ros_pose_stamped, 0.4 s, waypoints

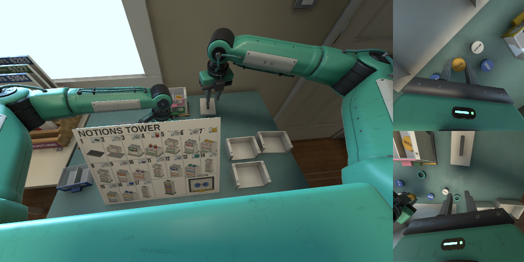R 575 -122 186, 9 1 -100, 18 -98 1, 30. L 502 108 43, -13 16 -98, 79 61 0, 32. Base. Head -6 54. Camera 129 -8 588, 58 -6 -81, -11 -99 0
right_pose: {position: {x: 0.5748, y: -0.1219, z: 0.1861}, orientation: {x: -0.995, y: -0.091, z: -0.045, w: 0.001}}
right_gripper: {position: 0.0301}
left_pose: {position: {x: 0.5020, y: 0.1084, z: 0.0431}, orientation: {x: -0.440, y: -0.892, z: -0.045, w: 0.094}}
left_gripper: {position: 0.0321}
base: {forward: 0.0000, left: 0.0000, turn_left: 0.000}
head: {pan: -0.105, tilt: 0.944}

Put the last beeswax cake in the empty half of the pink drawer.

right_pose: {position: {x: 0.5050, y: -0.1791, z: 0.1848}, orientation: {x: -0.885, y: -0.463, z: -0.053, w: 0.021}}
left_pose: {position: {x: 0.5370, y: 0.0968, z: 0.1104}, orientation: {x: -0.526, y: -0.844, z: -0.054, w: 0.089}}
left_gripper: {position: 0.0286}
head: {pan: -0.104, tilt: 0.944}
